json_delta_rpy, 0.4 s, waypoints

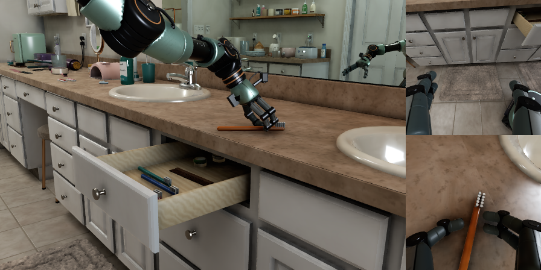R 486 -720 166, 7 -56 -82, -89 -40 20, 29, tips 0 -23 130, 12 23 131, -12 23 131. L 473 307 160, 56 -54 -63, -74 -67 -9, 126, tips 0 75 145, 12 -74 147, -12 -74 147. Camera -545 -671 407, 96 12 -25, 12 -99 0

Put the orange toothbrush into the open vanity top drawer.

{"right": {"position": {"x": 0.0, "y": -0.3, "z": -1.1}, "rotation": {"roll": 0.0, "pitch": -0.5, "yaw": 0.5}, "grip": 0.14, "thumb": {"thumb_x": 0.0, "thumb_y": 7.2, "thumb_z": -0.3}, "index": {"index_x": 0.0, "index_y": -5.0, "index_z": 0.0}, "middle": {"middle_x": 0.0, "middle_y": -6.0, "middle_z": -1.0}}, "left": {"position": {"x": -0.7, "y": -0.3, "z": 0.2}}}
